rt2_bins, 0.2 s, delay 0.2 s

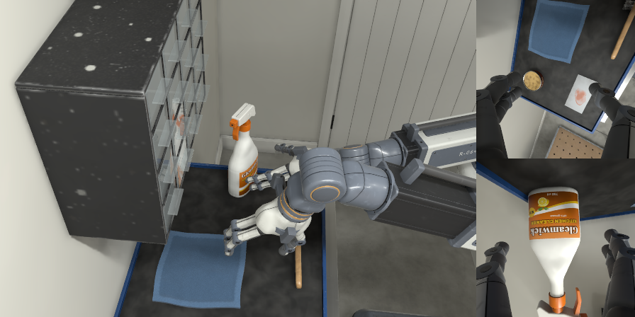R 648 -97 1076, 80 -35 -49, 39 92 -1, 126, tips 0 -75 146, 12 74 147, -12 74 147. L 647 260 1215, 37 -10 -92, -91 -24 -33, 93, tips 0 55 145, 12 -54 146, -12 -54 146. Camera 627 816 1978, 7 -72 -70, -99 -11 1

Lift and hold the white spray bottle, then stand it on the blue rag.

0 139 123 122 121 113 122 17 128 132 130 128 125 129 128 125 129 132 125 128 138 118 104 67 128 128 128 128 128 128 128 128 128
